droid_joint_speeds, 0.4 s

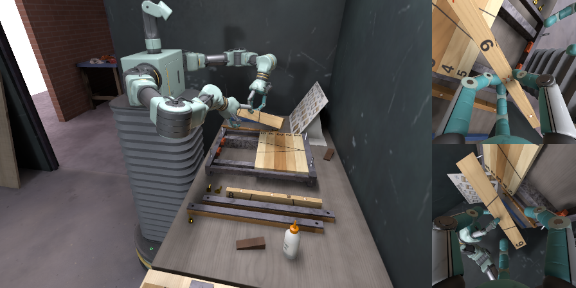R joints 85 51 -96 140 -152 47 98, 427 -33 259, 42 72 -55, -89 19 -42, 81, tips 0 -49 146, 42 24 147, -42 24 147. L joints 89 39 -87 98 -95 95 -89, 463 102 234, -23 -40 -89, -41 -79 46, 14, tips 0 24 147, 8 -9 142, -4 -9 143. Torso joints 433. Base. Camera 555 -1047 663, -21 85 -48, 97 23 -3

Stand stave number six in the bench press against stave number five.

[0.00, 0.00, 0.00, 0.00, -0.01, 0.01, 0.00, 0.43, 0.000, 0.000, 0.000, 0.000, 0.000, 0.000, 0.000, 0.000, 0.000, -0.16, -0.31, 0.14, -0.16, 0.14, -0.18, 0.08, 1.00, 0.000, 0.000, 0.000, 0.000, 0.000, 0.000, 0.000, 0.000, 0.000, 0.000, 0.000, 0.000, 0.000]
